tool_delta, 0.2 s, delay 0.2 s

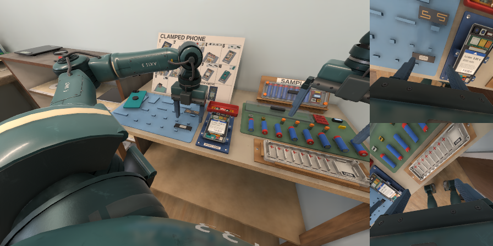R 309 204 244, 0 100 0, 67 0 -74, 110. L 16 317 415, 1 100 0, 94 0 -34, 77. Base. Head 48 40. Camera 380, 0 64 77, 100 0 0

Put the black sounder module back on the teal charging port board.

R500500500 L495477528500500500500 B500500500
